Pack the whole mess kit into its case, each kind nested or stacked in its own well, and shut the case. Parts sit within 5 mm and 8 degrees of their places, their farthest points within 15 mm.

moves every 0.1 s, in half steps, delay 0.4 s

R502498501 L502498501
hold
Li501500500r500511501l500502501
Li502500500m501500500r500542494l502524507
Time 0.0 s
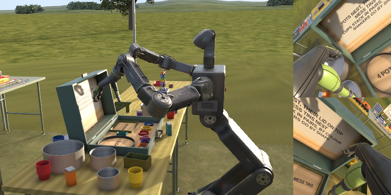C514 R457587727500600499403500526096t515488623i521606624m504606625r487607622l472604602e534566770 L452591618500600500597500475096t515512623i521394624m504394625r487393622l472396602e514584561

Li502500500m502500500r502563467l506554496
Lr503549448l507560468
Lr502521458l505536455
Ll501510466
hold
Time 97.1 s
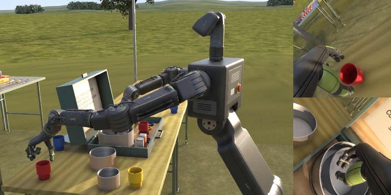C514 R460641633511599501401511496012t515533624i523560625m506560625r490540566l479539559e539575681 L383640557500600499598500481075t515499624i524408626m506408625r490460566l479461559e476582518

R509496489
R507496494
hold
R502494506
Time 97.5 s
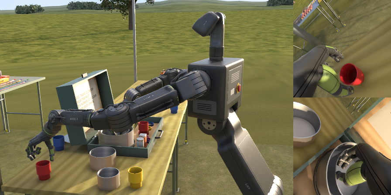C514 R461642631510600501401510496012t515533624i523560625m506560625r490540566l479539559e539575680 L384640557500600499598500480075t515499624i524408626m506408625r490460566l479461559e476582518

R498488509
R498478507
R502466501498498501500t500494500i500505500m500506500e499478504
R504446491499494504500
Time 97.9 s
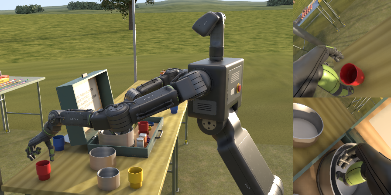C514 R462642630510600501401510496012t515533624i523560625m506560625r490540566l479539559e539575680 L384640557500600499598500481075t515499624i524408626m506408625r490460566l479461559e476582518

R502436479498490509500
R503456458496482516500
R503482443496476522500
R503494437496472524500
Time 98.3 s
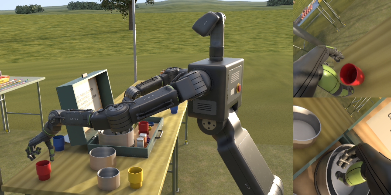C514 R461637631509600500401509495018t515531624i523563625m506563625r490540566l479539559e539571682 L384640557500600499598500481075t515499624i524408626m506408625r490460566l479461559e476582518

R503498435494470524500
R503498435492470523500e497516490
R503498437490470524500
R501500437490470524500
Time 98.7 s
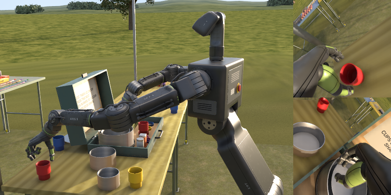C514 R461629621496600499402496481023t514528624i523565625m506566625r490540566l479539559e539571682 L384640557500600499598500481075t515499624i524408626m506408625r490460566l479461559e476582519

R502510441489472522500
R502534454490480517500
R502558468493486512500
R502558485497492505500
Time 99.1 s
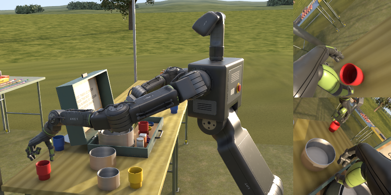C514 R460629607480598491411478460023t514528624i523565625m506566625r490540566l479539559e539576680 L384640557500600499598500481075t515499624i524408626m506408625r490460566l479461559e476582519

R503540497
R502520501
hold
hold
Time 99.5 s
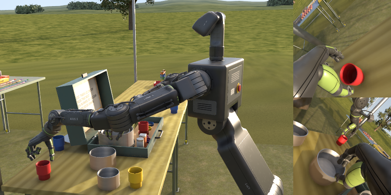C514 R459638597472594482420467450023t514528624i523565625m506566625r490540566l479539559e540586676 L384640557500600499598500481075t515499624i524408626m506408625r490460566l479461559e476582519

hold
R504510499
R504526499t501505500i500495500m500495500
R504534499499500502500
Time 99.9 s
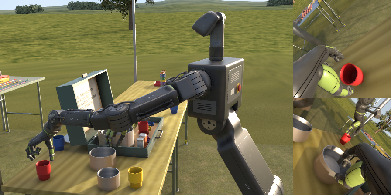C514 R459642597472594482421467449023t514528624i523565625m506566625r490540566l479539559e540588675 L384640557500600499598500481075t515499624i524408626m506408625r490460566l479461559e476582519

R502532501i500495500m500495500
R502518501t500503500i500495500m500495500
Rt500503500i500495500m500495500
Rt500503500i500494500m500495500
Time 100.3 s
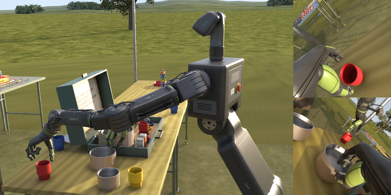C514 R459647597472594482421466449016t515531624i524562626m506562625r490540566l479539559e541592674 L384640557500600499598500481075t515499624i524408626m506408625r490460566l479461559e476582519

Rt500504500i500494500m500495500
Ri500495500m500495500
Rt500504500m500496499
Rt500503499i499497499m500499499
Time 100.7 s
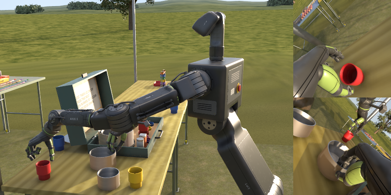C514 R459650597471594482421466449006t515535624i524556626m506556625r490540566l479539559e542594673 L384640557500600499598500481075t515499624i524408626m506408625r490460566l479461559e476582519

Rt501509497i498494498m500497498r500501498l500500498
Rt501514494i498492496m499494496r500500497
R502496501t501515494i498492496r500500497l501500497
R502484501t502515495i498491497m499493497r500500497
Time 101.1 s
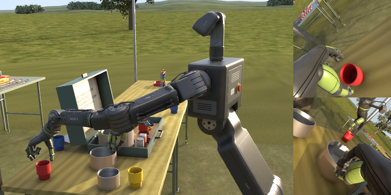C514 R459650597471594482421466449001t515536625i524553626m506553625r490540566l479539559e542594673 L384640557500600499598500481075t515499624i524408626m506408625r490460566l479461559e476582519

R504466501r500500497l501500498
R504440501499500502500m500492497r500500497l500500498e492468515
R503420503497502505500i498491496r500500497l500500498e493458521
R506406513495502505500e498452530
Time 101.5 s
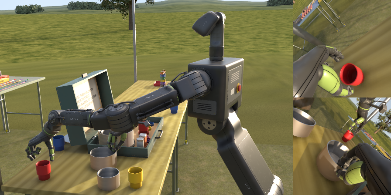C514 R459648597471594482421466449000t515538624i524552626m506553625r490540562l479539556e542593673 L384640557500600499598500481075t515499624i524408626m506408625r490460566l479461559e476582519

R509400526495504505500r500501497l500501498e504450538
R515406548497506505500
R521420567497508505500
R524444585499512502500i498493497m499491495r499501499l500501499
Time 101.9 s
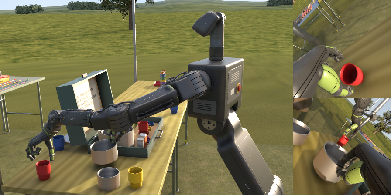C514 R459634598469593481421463451000t515537624i524550625m507553626r491540559l479539554e541585678 L383640557500600499598500481075t515499624i524408626m506408625r490460566l479461559e476582519

R525464597499514502500
R527480603499514502500e556484561
R527490605500516500500i497492497r500501499l500501499
R527494605500516500500
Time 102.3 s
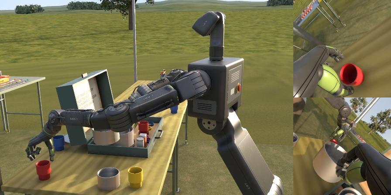C514 R462617612465592481419460457000t515538624i524551625m507553626r490541557l479541552e547577691 L384640557500600499598500480075t515499624i524408626m506408625r490460566l479461559e476582519

R526496601500514500500
R525506589500512500500
R520518571500510500500
R514526542500506500500
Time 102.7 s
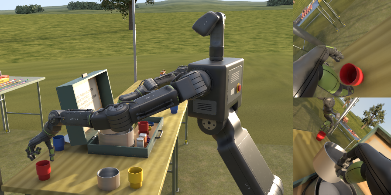C514 R468615634462591485415459466000t515538624i524551626m507553626r490542556l478542551e561575703 L384640557500600499598500481075t515499624i524408626m506408625r490460566l479461559e476582519

R506528515
R502516501
R502504499
hold
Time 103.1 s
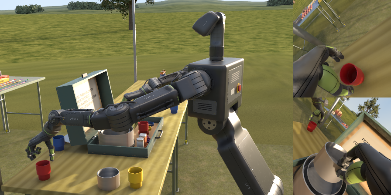C514 R472618649462592488413460472000t515538624i524551626m507553626r490542556l478542551e571576709 L384640557500600499598500481075t515499624i524408626m506408625r490460566l479461559e476582519

hold
R499508502497500505500
R493522506498500509500
R493544506e501536489
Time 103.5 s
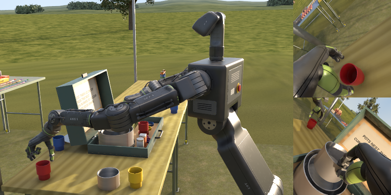C514 R471621650462592488413460472000t515538624i524551626m507553626r490542556l478542551e571578709 L384640557500600499598500481075t515499624i524408626m506408625r490460566l479461559e476582519

R494558502e496536485
R496566499501500496500
R498562499503500489500
R497540497507500481500t503515495i498492497m499491495r500501500
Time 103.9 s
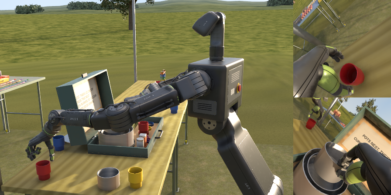C514 R470626651459590488414457473000t515538624i524551626m507553626r490542556l478542551e572583708 L384640557500600499598500481075t515499624i524408626m506408625r490460566l479461559e476582519

R496518499510500475500
R496508499510502468500
R498508499511502466500
R498506499511500466500
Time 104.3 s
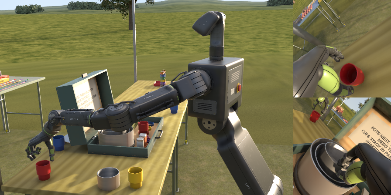C514 R469639650466594490411465471000t515538624i524551626m507553626r490543556l478542551e568585705 L384640557500600499598500481075t515499624i524408626m506408625r490460566l479461559e476582519

R496506499512500468500
R496508499512500468500
R498508499511500466500
R499506498510500468500
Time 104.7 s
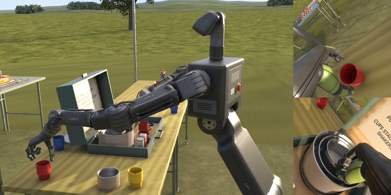C514 R468642650490599497405490470000t516538624i524551626m507552625r490543556l478542551e555571700 L384640557500600499598500481075t515499624i524408626m506408625r490460566l479461559e476582519

R499506498508500475500
R499504498505500482500t503517494i498494498m499494497
R502502499505500488500t502513496i499495498m499496498
R502500499502500493500t501504498i500498499m500499499
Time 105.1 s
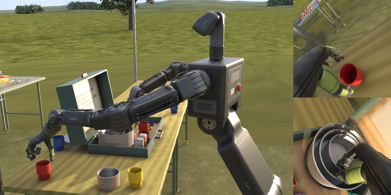C514 R468644650514599505406515470000t516537624i524550625m507551624r490543556l478542551e546566692 L384640557500600499598500481075t515499624i524408626m506408625r490460566l479461559e476582519

Rt500499500i500501500m500501500
R500496500t500498500i500503500m501503500
R499494498t500496499i500506500m500505500
R499484498501502502500t500495500i501511500m500508501r500498504l501498502
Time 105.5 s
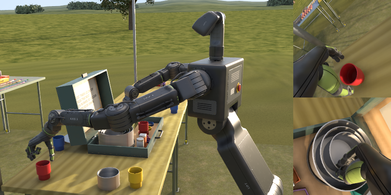C514 R468645650525597508408526470000t516536625i524550625m506550624r490543556l478542551e542567687 L384640557500600499598500481075t515499624i524408626m506408625r490460566l479461559e476582518

R500474500499502504500t499497500i500508500r500499503l501497504e498482501
R494466500498500509500t499502500i499504500r500498506l500499504
R486466496497500511500i499500500r500500504l500499503
R479478493496500509500r500500504
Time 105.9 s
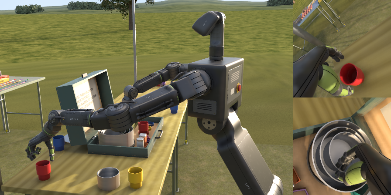C514 R467644649524597508408526471010t516531624i524557625m507556624r490542557l478541551e542567687 L384640557500600499598500481075t515499624i524408626m506408625r490460566l479461559e476582518

R479490491498500507500r500500502l500500502
R488498493r500500502l500500502
Rr500500502
Rl501500502
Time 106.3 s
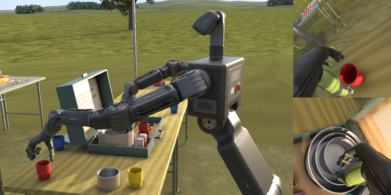C514 R464638648518598506406519471012t515533624i523560625m507560625r490541563l478539556e542563687 L384640557500600499598500481075t515499624i524408626m506408625r490460566l479461559e476582519

Rr500499501
R504498499
R504498486499500502500l500500501 L504506499
R507502471 L504516499
R506518469499500502500 L504528501
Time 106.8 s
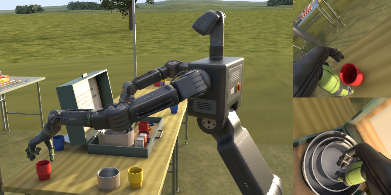C514 R462638648517598506406518471012t515533624i523560625m507560625r490541566l479539559e541564686 L384640557500600499598500481075t515499624i524408626m506408625r490460566l479461559e476582519

R508532477499500502500 L504534501499502498500t500494500i500505500m500506500
R513526488499500502500 L502530501t500488500i500511500m500512500
R517508493 L502520501t500493500i500505500m500507500
R518498499 L504508501t501495500i500502500
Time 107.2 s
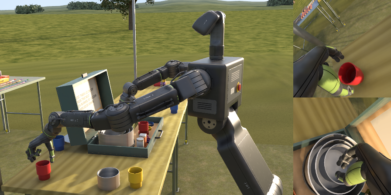C514 R462640643515599505406516471012t515533624i523560625m507560625r490540566l479539560e540565685 L384644557500600499598500481075t515499624i524408626m506408625r490460566l479461559e476583520

R518496499 Lt501490500i500504500m500504499r500500497l500500498
R512496499 Lt501484499i499507500m500507499
Lr500500497l501500497
R498494501 Lt500484498i499509499m500509498r500500497
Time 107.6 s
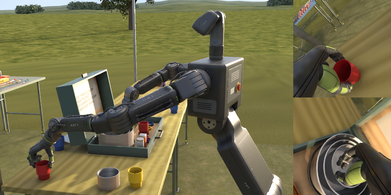C514 R464643641514599505406515470012t515533624i523560625m507560625r490540566l479539560e541566686 L383649557501600499598499480059t515490624i524415626m506416626r490460566l479461559e476585522

R494490502e491492490 Lm500510498l501499498
R498478501 Lr500500497l500499498
R503466503t500494500i500506500m500506500 L504496499t501484498m500509499l500500498
R504446515500504500500t500482500i500518500m500518500 Lr500499497l500500498
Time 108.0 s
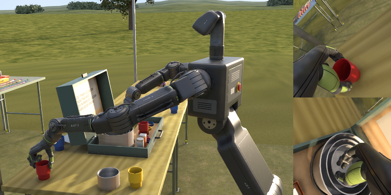C514 R465643641514599505406515471012t515533624i523560625m507560625r490540566l479539560e541566686 L384649557501600499598499480055t515487625i523417626m506417625r490460562l479461556e476585522

R509438533500510500500t500481500i500519500m500519500 L504494501
R516456566499520504500 L504482501r500499498l500499498
R522482594499528504500e543484548 L504462501e498496499
R524496609499532504500i500501500e546490547 L505434503e496478487
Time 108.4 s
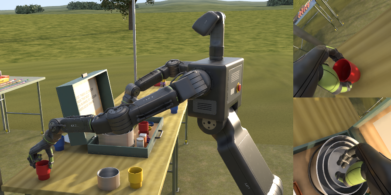C514 R465636642515599505405515471026t515526624i524568626m507567625r490540566l479539560e542561687 L384649556501600499598499480054t515487625i523418625m506418625r490460559l478460553e476586522

R524498609499530504500e545494543 L508416506r500499499l500499499e495466481
R524500609501532504500e546498539 L516400514500504500500
R524500608501532504500e545500535 L528396527500508500500
R524500608501532504500e544500531 L544410546500512500500r500498499
